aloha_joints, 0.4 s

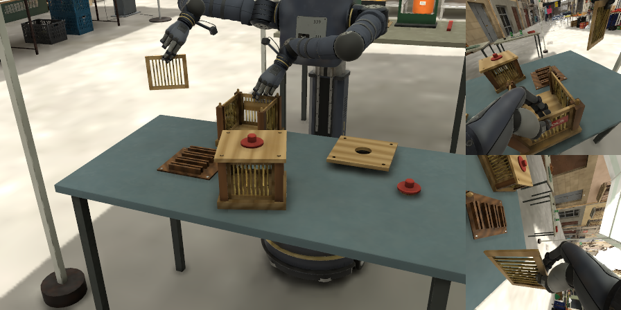R joints 124 76 -113 120 56 -60 10, 555 -376 319, 39 -50 -77, 84 53 9, 1, tips 15 38 124, 24 53 126, 7 55 125, -10 42 58, -21 41 53. L joints 88 6 -106 129 33 -88 142, 363 -113 149, 6 -44 -89, -100 -8 -3, 6, tips 15 -35 125, 24 -56 126, 7 -55 126, -10 -42 58, -22 -41 53. Torso joints 692. Base. Camera 1951 721 783, -77 -46 -44, -50 87 -5
[1.538, 0.108, -1.844, 2.250, 0.577, -1.543, 2.485, 0.06, 0.015, -0.035, 0.125, 0.024, -0.056, 0.126, 0.007, -0.055, 0.126, -0.010, -0.042, 0.058, -0.022, -0.041, 0.053, 2.162, 1.320, -1.973, 2.093, 0.979, -1.049, 0.172, 0.01, 0.015, 0.038, 0.124, 0.024, 0.053, 0.126, 0.007, 0.055, 0.125, -0.010, 0.042, 0.058, -0.021, 0.041, 0.053, 0.692, 0.000, 0.000, 0.000]

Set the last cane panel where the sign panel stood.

[1.558, 0.138, -1.808, 2.274, 0.611, -1.545, 2.469, 0.25, 0.015, -0.027, 0.124, 0.024, -0.066, 0.125, 0.007, -0.066, 0.126, -0.010, -0.042, 0.062, -0.022, -0.041, 0.056, 2.162, 1.319, -1.973, 2.094, 0.979, -1.051, 0.173, 0.00, 0.015, 0.045, 0.122, 0.023, 0.050, 0.124, 0.006, 0.052, 0.124, -0.010, 0.042, 0.058, -0.021, 0.041, 0.053, 0.692, 0.000, 0.000, 0.000]
